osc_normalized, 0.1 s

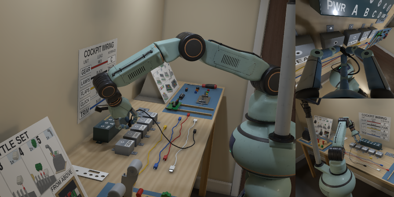R 524 166 95, -21 -64 -74, -30 -68 67, 16, tips 0 -23 147, 12 4 145, -12 4 145. Base. Camera 95 1558 636, 24 -93 -29, -96 -27 7

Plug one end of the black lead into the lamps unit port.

[0.001, 0.004, -0.003, 0.000, 0.000, 0.000, 0.99, 0.000, 0.000, 0.000, 0.000, 0.000, 0.000, 0.000, 0.000, 0.000, 0.000, 0.000, 0.000]
